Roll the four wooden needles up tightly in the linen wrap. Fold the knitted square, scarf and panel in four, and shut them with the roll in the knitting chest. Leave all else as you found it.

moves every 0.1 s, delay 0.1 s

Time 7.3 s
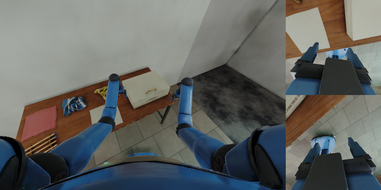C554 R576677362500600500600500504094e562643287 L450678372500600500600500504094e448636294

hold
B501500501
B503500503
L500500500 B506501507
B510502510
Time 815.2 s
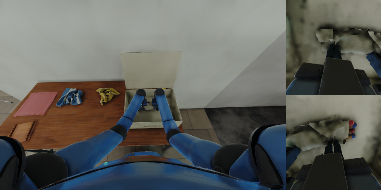C554 R532701358500600500600500503010e547647280 L497702357500600500600500504006e465641284

hold
hold
L500501500
hold
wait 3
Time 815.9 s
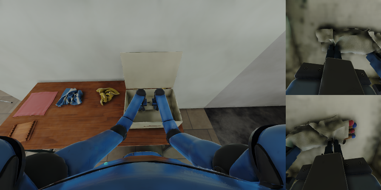C554 R532701358500600500600500503010e547647280 L497702357500600500600500504006e465640284

hold
hold
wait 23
R501500500500500500506 L500500499500500500506
R503500500 L498501499
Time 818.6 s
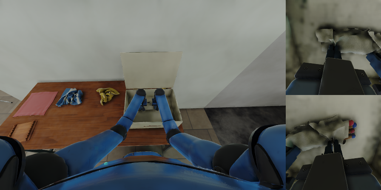C554 R532701358500600500600500504010e547647280 L497702357500600500600500504006e465641283

R504500500500500500513 L497501500500500500510
R504500500 L497501500
R504500500500500500520 L497501500500500500509
R504500500 L497501500
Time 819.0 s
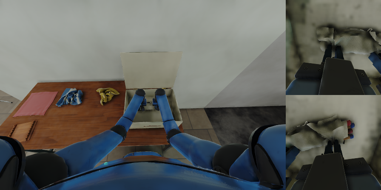C554 R533701358500600500600500504010e548647280 L496702357500600500600500504020e465641283

R504500501499500500527 L497501499500500500505
R504500501 L497501499
R504500500500500500517 L497502500500500500505
R504500499 L497502500
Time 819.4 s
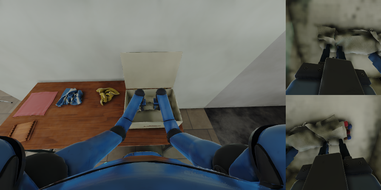C554 R535701358500600500600500504044e548647280 L495702357501600500600499504030e464641283

R504500500 L497501499
R504500501 L496501499
R504500501 L497502500
R502500500 L498502500
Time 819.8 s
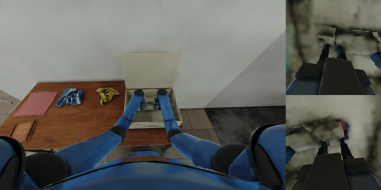C554 R537701359500600500600500504044e549647280 L494702357501600500600499504030e464642282

hold
R500501500
hold
hold
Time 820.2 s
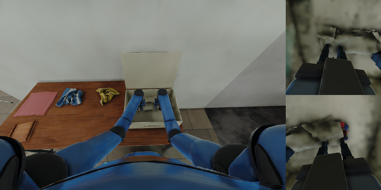C554 R537702359500600500600500504044e549647280 L493702357501600500600499504030e463642282

hold
hold
hold
hold
R499497500 L499499500
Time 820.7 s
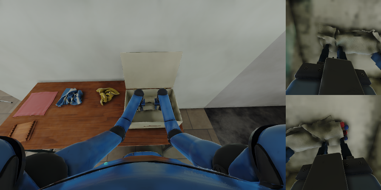C554 R537702359500600500600500504044e549647280 L493702357501600500600499504030e463642282

R499493500500500500497 L499495500
R500490500500500500496 L500491500
R499488502500500500490 L500488501500500500496
R497488506 L501488506500500500497
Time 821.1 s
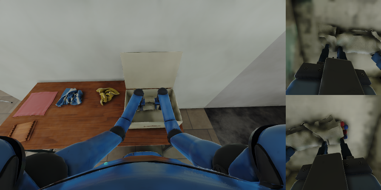C554 R537699358500600500600500504034e549647280 L493699356501600500600499504030e464642282

R494490510500500499492 L502490511500500500494
R493494512 L502493512
R493496512500500500496 L501495513500500500494
R495497509 L501497510
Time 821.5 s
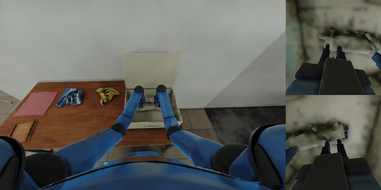C554 R535695363500600500600500503022e547644285 L494696361501600500600499504022e465638287

R496498506 L501497507
R498499503
hold
hold
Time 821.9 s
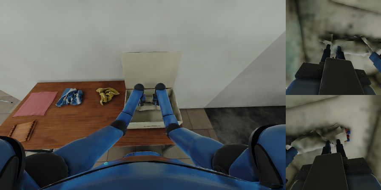C554 R533694365500600500600500504022e547643287 L494695364501600500600499504022e465637289

hold
hold
hold
hold
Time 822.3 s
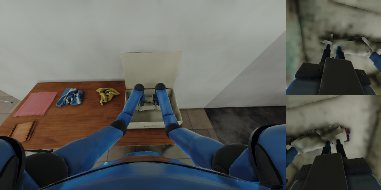C554 R533694365500600500600500504022e547643287 L494695364501600500600499504022e465637289

hold
hold
L500500500
hold
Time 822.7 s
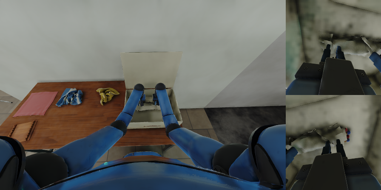C554 R533694365500600500600500504022e547643287 L494695364501600500600499504022e465637289

hold
hold
hold
hold
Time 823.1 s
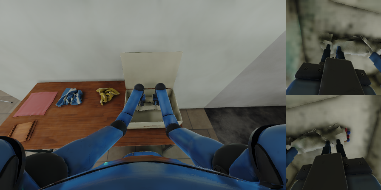C554 R533694365500600500600500504022e547643287 L494695364501600500600499504022e465637289

hold
hold
hold
hold
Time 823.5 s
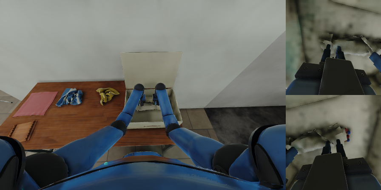C554 R533694365500600500600500504022e547643287 L494695364501600500600499504022e465637289

hold
hold
hold
hold
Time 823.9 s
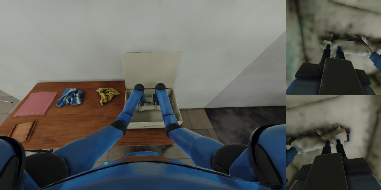C554 R533694365500600500600500504022e547643287 L494695364501600500600499504022e465637289

hold
hold
hold
hold
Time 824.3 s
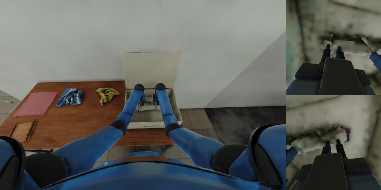C554 R533694365500600500600500504022e547643287 L494695364501600500600499504022e465637289

hold
hold
hold
hold
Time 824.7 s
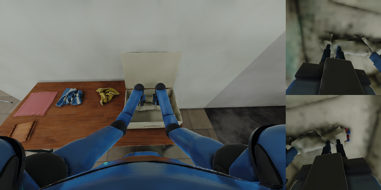C554 R533694365500600500600500504022e547643287 L494695364501600500600499504022e465637289

hold
hold
hold
hold
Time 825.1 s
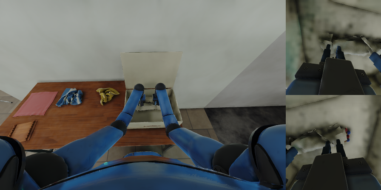C554 R533694365500600500600500504022e547643287 L494695364501600500600499504022e465637289

hold
R500498500500497500504 L499494499501502500500
R500497500500494500510 L497488498501503501500
R500495500500491500500 L496483497502504501500
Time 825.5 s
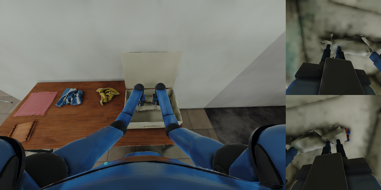C554 R533694365500600500600500507023e547643287 L494693363500600501600499502022e465638288

R501493499500488500509 L495478497504506500500
R501492499500486500500 L493474496504507500500
R501492499500484500508 L492471496504508501500
R501491500500484500500 L491473495505510502500
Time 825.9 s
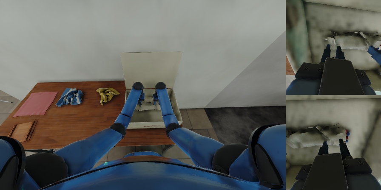C554 R534691365500600500597500526046e547643287 L491683362500600506600500493022e463640285

R501492500500484500506 L489476495505512502500
R500494500500484500500 L488483496504514503500
R499496500500484500506 L487489496504515504503
R497497500500484500500 L486491496504515504500
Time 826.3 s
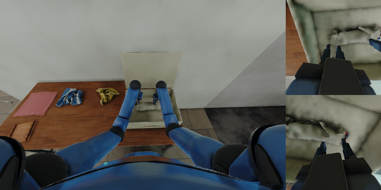C554 R534688365500600500587500549059e547643288 L486674360499599514596505474022e461643281

R496498500500484500505 L486492496504515504500
R496499500500484500500 L487491497504515504500
R496499499500484500505 L487492496504515504500
R496499499500485500500 L487491496504516504500
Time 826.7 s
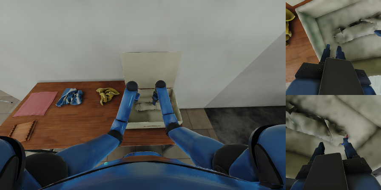C554 R532687365500600500573500569069e546643288 L480670359497598521587513453025e459645277

R496499500500485500505 L487491496504516504500
R496499500500484500500 L487491497504515504500
R496499500500484500505 L487492497504515504500
R496499500500484500500 L487492496504515504500
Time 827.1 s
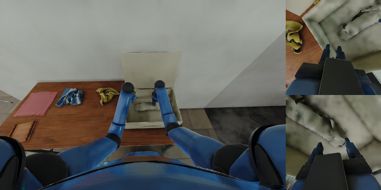C554 R530687365500600500554500584079e545642288 L475666357497596528573521435025e456647273

R496499499500484500505 L487491496504515504500
R495499499500484500500 L487493496503515504500
R495499500500484500505 L487494495502515504500
R495499500500484500500 L486497494502515505500
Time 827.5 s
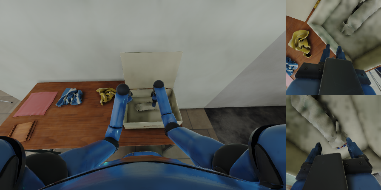C554 R528687365500600500532500595089e545642288 L469663355498594533554529421025e453649269

R493500500500484500504 L486499494502515505500
R488503499500485500500 L486499493501515506500
R483507499500485500500 L486500492501515506500
R482512499500487500500 L487500493501513505500
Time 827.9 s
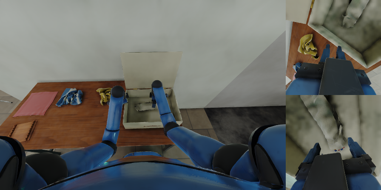C554 R524688365500600500508500600093e543642288 L463662352499593536532534411025e451651265

R486515499500491500500 L488500494501512505500
R492515500500495501500 L491499496501510504500
R498513500 L494500497500506503500
L497500499500503501500
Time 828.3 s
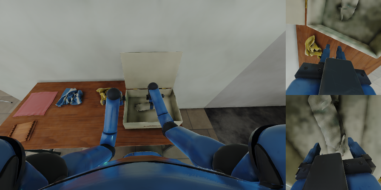C554 R519694365500600499496501600093e542642289 L458662350499593537514537408025e450651262

R501502499
R500500500
hold
hold
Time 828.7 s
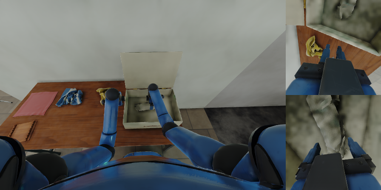C554 R519695365500600500496500600093e542642288 L458662350499593537512537408025e449651262

hold
R500506501
R500512501
R500515501
R500514501
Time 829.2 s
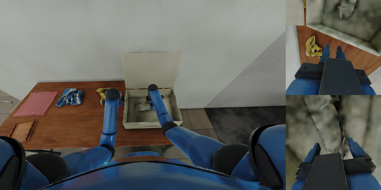C554 R519699365500600500496500600093e541642289 L457662350499593537513537408025e449651262

R500511501
R501507500
R500505500
R500504499
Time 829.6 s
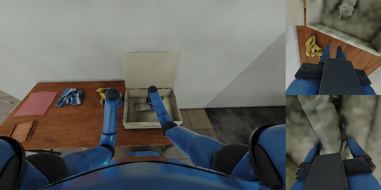C554 R519703365500600500496500600093e541641289 L458662350499593537513537408025e449651262

R500502500
hold
R500500500
R500500500500500500493
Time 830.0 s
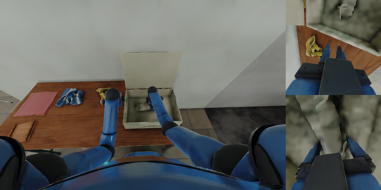C554 R519704365500600499496500600093e541641289 L458662350499593537513537408025e449651262

hold
hold
hold
R500499500500500500492
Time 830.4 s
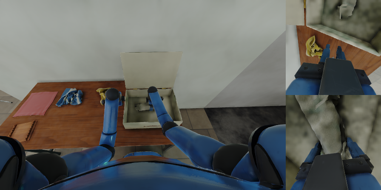C554 R519704365500600499496501600086e541641289 L458662350499593537513537408025e449651262

hold
R500500500501500500492
hold
R500500499
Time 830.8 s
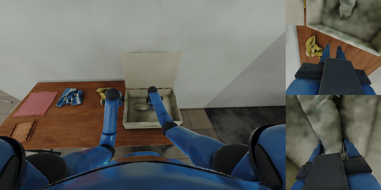C554 R519705366500600500496500600070e541642289 L458662350499593537513537408025e449651262

hold
hold
R500499500500500500493
hold
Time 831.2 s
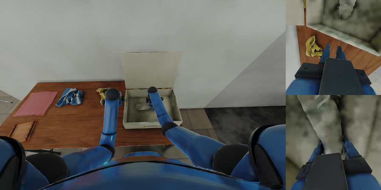C554 R519704365500600500496500600070e541642288 L458662350499593537513537408025e449651262

hold
R500500500
R500500500500500500494
hold
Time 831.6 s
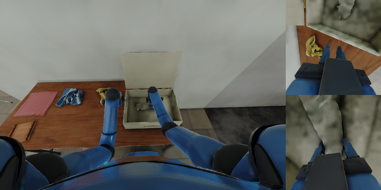C554 R519704365500600500496500600058e541642289 L458662350499593537513537408025e449651262

R500500500500500500493
hold
R500500500500500500495
hold
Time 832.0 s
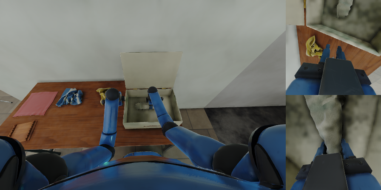C554 R519704365500600500496500600046e541642289 L458662350499593537513537408025e449651262

R500499500500500500495
hold
hold
R500500500500500500494
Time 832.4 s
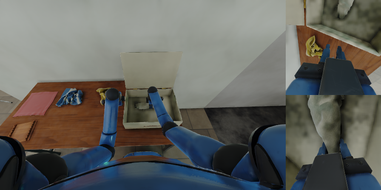C554 R519704366500600500496500600041e541642289 L458662350499593537513537408025e449651262

hold
R500499500
hold
hold
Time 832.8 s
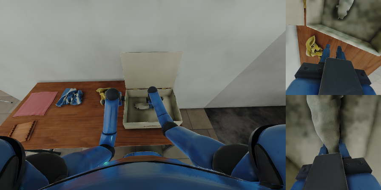C554 R519704366500600500496500600035e541642289 L458662350499593537513537408025e449651262

R500500499500500500495
hold
hold
R500499500500500500494
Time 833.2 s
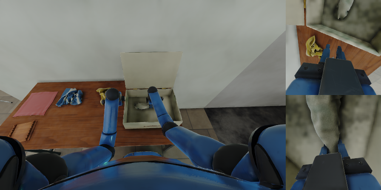C554 R519704365500600500496500600031e541642289 L458662350499593537513537408025e449651262

hold
hold
R500500499500500500493
hold
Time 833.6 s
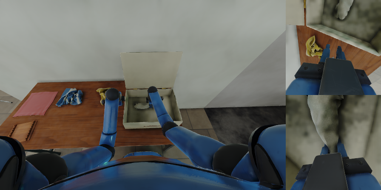C554 R519704366500600500496500600025e541642289 L458662350499593537513537408025e449651262

hold
R500502500499500500490
R500502500499500500490
R501503499500500499490 L500500500
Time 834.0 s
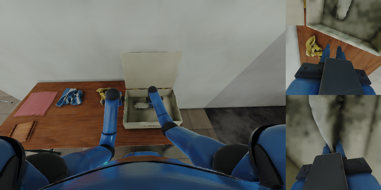C554 R519703366500600500496500600019e541641289 L458662350499593537513537408025e449651262

R501503499500500499490
R500503499500500500491
hold
hold
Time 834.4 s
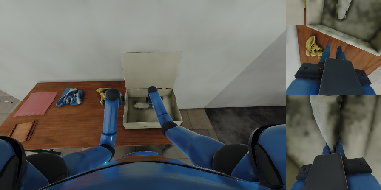C554 R519703366500600500496500600019e541642289 L458662350499593537513537408025e449651262

hold
hold
hold
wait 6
R500502500
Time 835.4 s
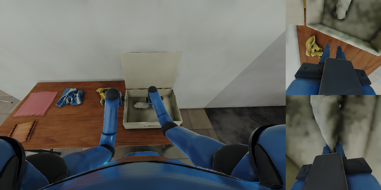C554 R519703366500600500496500600019e541642289 L458662350499593537513537408025e449651262

R500501500
R500499499
R500496499
R500495500
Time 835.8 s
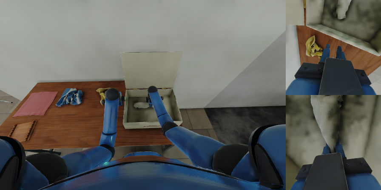C554 R519703365500600500496500600019e541642289 L458662350499593537513537408025e449651262

R500493500
R500492500
R500493500
R500493500
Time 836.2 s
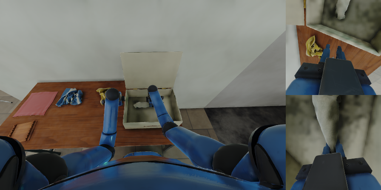C554 R519700365500600500496500600019e541642288 L458662350499593537513537408025e449651262

R500492500
R500492500
R500493500
R500493500
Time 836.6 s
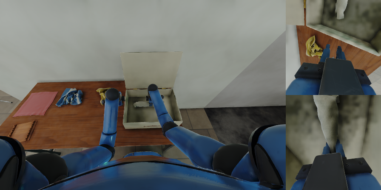C554 R519696365500600500496500600019e541642289 L458662350499593537513537408025e449651262

R500493500
R500493500
R500494500
R500495500
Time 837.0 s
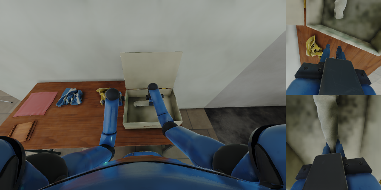C554 R519694365500600500496500600019e541641289 L458662350499593537513537408025e449651262

hold
R500498499
hold
hold
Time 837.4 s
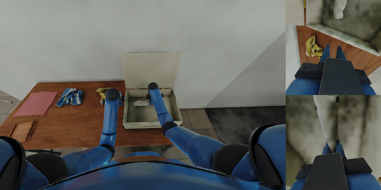C554 R519693365500600500496500600019e541641289 L458662350499593537513537408025e449651262

hold
hold
hold
hold
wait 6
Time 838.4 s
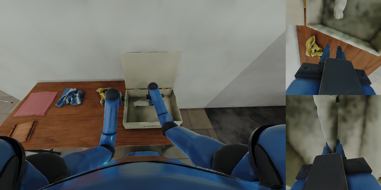C554 R519693365500600500496500600019e541641289 L458662350499593537513537408025e449651262

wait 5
R500499500
R500496499501500500500
R500493499502500500500
R500489498504500500500
R500485497505500500500
